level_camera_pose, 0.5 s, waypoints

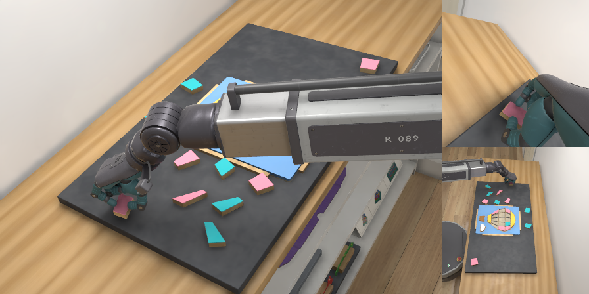R -252 779 692, 1 100 0, -97 1 24, 5, tips 18 29 105, 18 66 105, 7 32 72, -8 28 66, -17 31 57. Base. Camera 830, -6 68 73, 100 8 0
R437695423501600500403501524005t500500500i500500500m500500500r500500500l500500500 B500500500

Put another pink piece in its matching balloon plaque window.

R455692440500600498403500475000t500505498i501495498m500500499r500501497l501500501
